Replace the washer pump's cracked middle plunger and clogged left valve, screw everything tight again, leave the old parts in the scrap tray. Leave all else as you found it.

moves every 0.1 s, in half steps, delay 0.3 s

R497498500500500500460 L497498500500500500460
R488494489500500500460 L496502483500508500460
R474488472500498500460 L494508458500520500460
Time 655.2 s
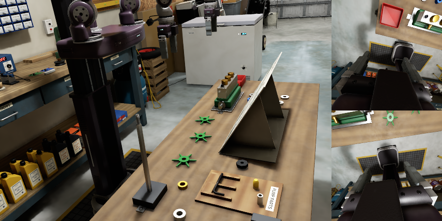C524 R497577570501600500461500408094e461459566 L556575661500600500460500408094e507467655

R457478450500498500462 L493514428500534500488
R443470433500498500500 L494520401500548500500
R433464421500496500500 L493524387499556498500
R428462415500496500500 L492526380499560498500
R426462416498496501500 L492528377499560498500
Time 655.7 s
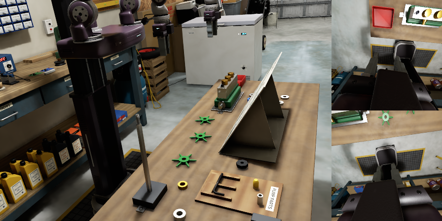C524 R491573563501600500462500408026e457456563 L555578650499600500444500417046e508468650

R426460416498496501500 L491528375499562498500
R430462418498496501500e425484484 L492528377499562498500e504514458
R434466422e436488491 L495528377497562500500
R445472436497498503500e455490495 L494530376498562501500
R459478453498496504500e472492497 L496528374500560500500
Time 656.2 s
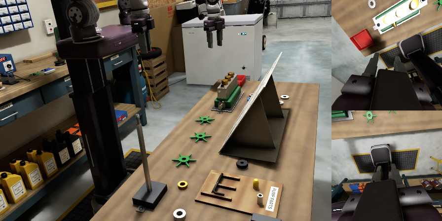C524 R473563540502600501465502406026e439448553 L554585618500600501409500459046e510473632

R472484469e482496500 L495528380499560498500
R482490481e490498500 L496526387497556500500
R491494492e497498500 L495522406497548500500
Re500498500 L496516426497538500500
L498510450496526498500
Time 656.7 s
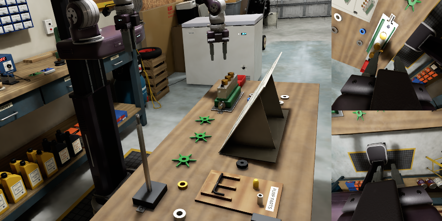C524 R462558527501600501467501406026e427445552 L553593585500600501401500514046e511485612

L498506473496514498500
L498500488499506498500
hold
L500498500
hold
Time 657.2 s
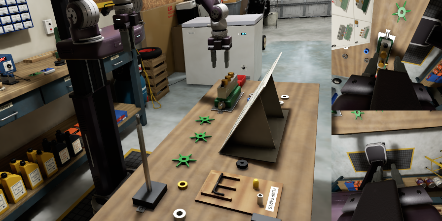C524 R461557526500600500467500406026e426445552 L552597570500600500408500539046e510494603

hold
hold
R497498503
R495498504 L497496505
hold
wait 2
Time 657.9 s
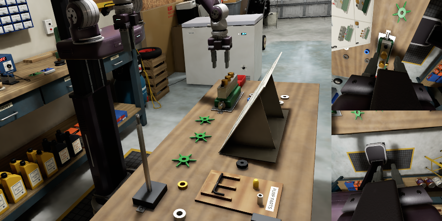C524 R461557526500600500467500406026e426445552 L552597570500600500408500539046e510494602

hold
B501498500
B502492500
B504484499
B506476498
R496500493 B509469498
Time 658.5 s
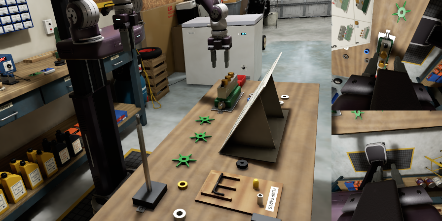C524 R461557526500600500467500406026e426445551 L552597570500600500408500539046e510493602

B511462498
B512455497
B514449497
B515444497
B516439497
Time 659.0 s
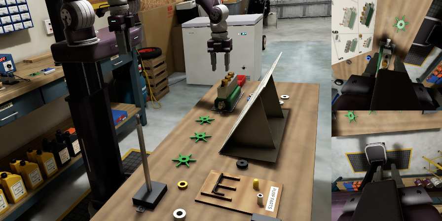C524 R458557512500600500467500406026e424445537 L550597555500600500408500540046e508494587

B517436496
B518433496
B519430496
B519430496
B519430496
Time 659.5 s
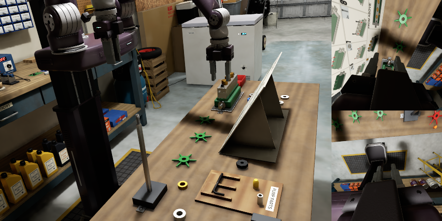C524 R453557480500600500466500406026e418445506 L544597522500600500409500541046e503493555

B518432496
B518433496
B517436496
B516440496
B515445497
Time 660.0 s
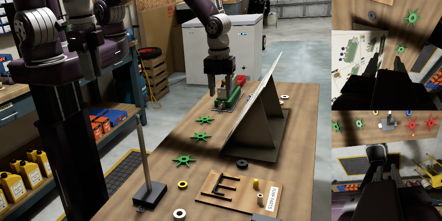C524 R445557441500600500464500407026e411445468 L537597482500600500409500542046e496493516

B514451497
B512456498
B510464498
B508471498
B506478498
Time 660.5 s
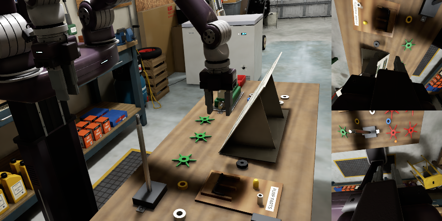C524 R438557409500600501463501407026e404445436 L531597448500600501410500543046e491493483

B504485499
hold
hold
hold
hold
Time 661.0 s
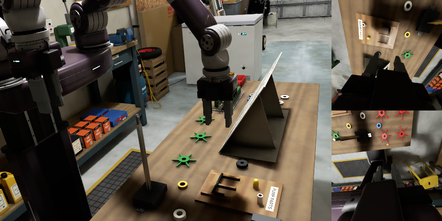C524 R435557394500600501462501407026e401445422 L528597433500600501410500544046e488493468

hold
hold
R497502500 L497502500
R498512501e500514500 L500512503e500514500
R498528504e500532500 L498528504e500532500
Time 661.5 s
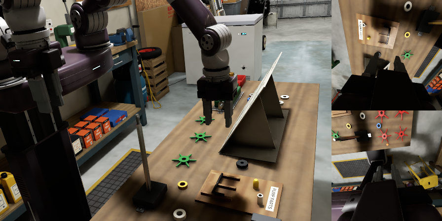C524 R435557394500600500462500407026e401445421 L528597433500600500410500544046e488493467

R500542503e502542499 L498542504e500544500
R500552503e508546494 L498550501e502552499
R498552501e508546494 L500552500e503552497
R498542501e502544499 L498544501e502546499
R498538501e500542500 L497540503e500542500
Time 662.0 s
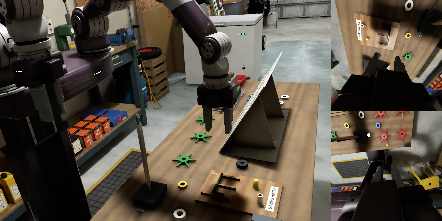C524 R435563394500600500462500407026e402451421 L528603433500600500410500544046e488499467

R498540504e500542500 L498538501e500542500
R498540504e500542500 L500536503e500542500
R498530501e494540505 L500530503e498536501
R498514501e491526508 L498516501e498522501
hold
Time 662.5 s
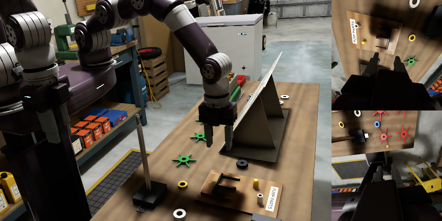C524 R435576394500600500462500407026e403463420 L528616433500600500410500544046e488512467

hold
hold
hold
L498520501500500500474
L497542503
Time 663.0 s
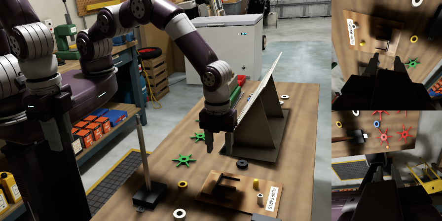C524 R435580394500600500462500407026e401468422 L528620433500600500410500544046e488516467

L497562503
L497572503
R498500501 L497568503
L497556503
L498542501
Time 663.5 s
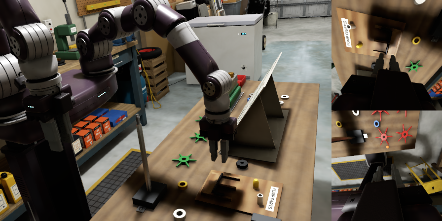C524 R435580394500600500462500407026e401468421 L527628433500600501410500544020e489522466

L498530501
L498520501
L498512501
hold
hold
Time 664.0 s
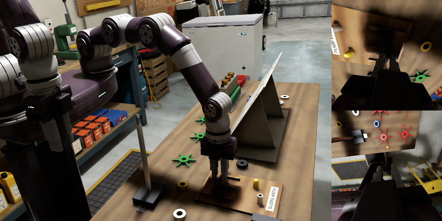C524 R435580394500600500462500407026e401468421 L527642433500600501410500544020e491534464

L498500501498500501500
hold
hold
hold
L498498501
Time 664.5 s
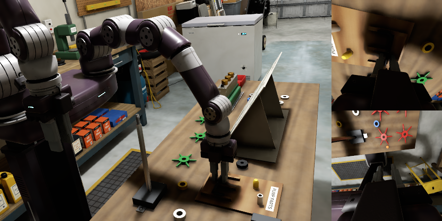C524 R435580394500600500462500407026e401468421 L527644433500600500410500544020e491535464

hold
L498498501500500500480
hold
hold
hold
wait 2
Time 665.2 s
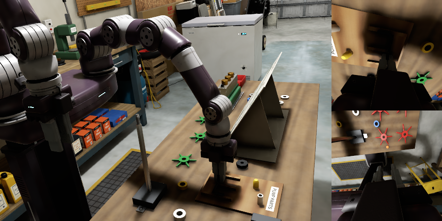C524 R435580394500600500462500407026e401468421 L527644433500600500410500544006e491535464

L498476501496500501500
L499450498488500502500
L496420495478502508500
L493398495468504511500
L485380497459504513500
L470376501455504514500
L439392514453504515500
